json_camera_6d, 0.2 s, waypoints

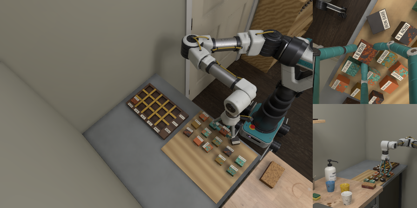R 354 137 1131, 11 49 87, -71 65 -28, 40, tips 0 -24 198, 24 13 199, -24 13 199. Base. Camera 1145, -11 -49 -87
{"arm": {"position": [0.354, 0.137, 1.131], "rotation": [0.697, 0.583, -0.417, -0.708, 0.648, -0.279], "gripper": 0.040, "thumb": [0.000, -0.024, 0.198], "index": [0.024, 0.013, 0.199], "middle": [-0.024, 0.013, 0.199]}, "base": [0.000, 0.000, 0.000]}

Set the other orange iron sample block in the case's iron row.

{"arm": {"position": [0.293, 0.108, 1.129], "rotation": [0.690, 0.582, -0.431, -0.716, 0.636, -0.287], "gripper": 0.025, "thumb": [0.000, -0.017, 0.196], "index": [0.010, 0.007, 0.195], "middle": [-0.011, 0.007, 0.195]}, "base": [0.000, 0.000, 0.000]}
